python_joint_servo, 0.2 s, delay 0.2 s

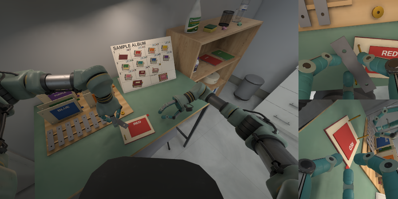R joints 57 28 -65 64 -79 101 113, 483 -42 57, -42 84 -33, 67 54 51, 22, tips 0 -19 147, 16 9 147, -16 10 147. L joints 88 45 -92 124 -128 107 17, 407 189 88, 0 0 -100, 88 -48 0, 28, tips 0 25 147, 17 -11 146, -19 -11 146. Torso joints 405. Base. Camera 107 5 560, 68 4 -73, 5 -100 0
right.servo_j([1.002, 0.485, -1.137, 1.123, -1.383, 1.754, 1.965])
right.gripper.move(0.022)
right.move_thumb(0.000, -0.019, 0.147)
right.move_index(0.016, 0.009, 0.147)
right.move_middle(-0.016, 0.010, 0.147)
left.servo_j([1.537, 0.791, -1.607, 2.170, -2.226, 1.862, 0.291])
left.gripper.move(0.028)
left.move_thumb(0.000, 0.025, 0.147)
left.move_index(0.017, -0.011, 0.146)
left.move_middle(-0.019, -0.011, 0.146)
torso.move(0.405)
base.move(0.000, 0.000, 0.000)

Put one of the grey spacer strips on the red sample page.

left.servo_j([1.588, 0.765, -1.690, 2.229, -2.185, 1.784, -0.171])
left.gripper.move(0.013)
left.move_thumb(0.000, 0.018, 0.145)
left.move_index(0.013, -0.004, 0.144)
left.move_middle(-0.018, -0.007, 0.145)
